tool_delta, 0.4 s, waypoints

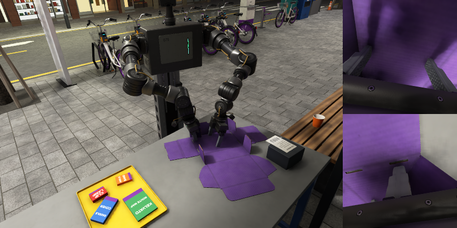R 87 727 980, 24 97 6, -24 0 97, 0. L 190 731 969, -22 97 -5, 24 0 -97, 100. Base. Camera 747, -3 50 87, 100 7 0

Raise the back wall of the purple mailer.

R538502456504504500500 L502500511500500500501 B500500500
